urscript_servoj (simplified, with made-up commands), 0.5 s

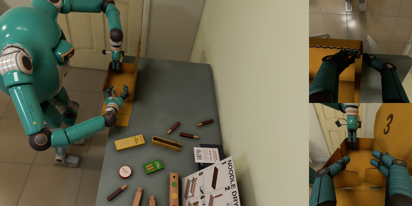R joints 32 54 -32 98 137 -53 -1, 429 -99 933, 5 99 -15, 99 -4 9, 50, tips 0 -34 145, 12 34 147, -12 31 147. L joints 73 49 -64 114 77 -90 -14, 396 108 876, 0 -3 -100, 3 100 -3, 11, tips 0 11 143, 12 -16 145, -12 -16 145. Torso joints 473. Base. Camera 556 -1010 1956, 5 63 -77, 99 3 10
right: servoj([0.5664, 0.9444, -0.5538, 1.7167, 2.3946, -0.9229, -0.0180])
right: rq_move(155)
right: set_thumb([0.000, -0.034, 0.145])
right: set_index([0.012, 0.034, 0.147])
right: set_middle([-0.012, 0.031, 0.147])
left: servoj([1.2825, 0.8585, -1.1121, 1.9897, 1.3483, -1.5759, -0.2393])
left: rq_move(234)
left: set_thumb([0.000, 0.011, 0.143])
left: set_index([0.012, -0.016, 0.145])
left: set_middle([-0.012, -0.016, 0.145])
set_torso([0.473])
set_base([0.000, 0.000, 0.0000])

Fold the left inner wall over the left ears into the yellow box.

right: servoj([0.5580, 0.9304, -0.5577, 1.6923, 2.3934, -0.9330, -0.0339])
right: rq_move(146)
right: set_thumb([0.000, -0.036, 0.146])
right: set_middle([-0.012, 0.034, 0.147])
left: servoj([1.4217, 0.8757, -1.0200, 1.9286, 1.5141, -1.6980, -0.2751])
left: rq_move(211)
left: set_thumb([0.000, 0.020, 0.145])
left: set_index([0.012, -0.020, 0.146])
left: set_middle([-0.012, -0.020, 0.146])
set_torso([0.472])
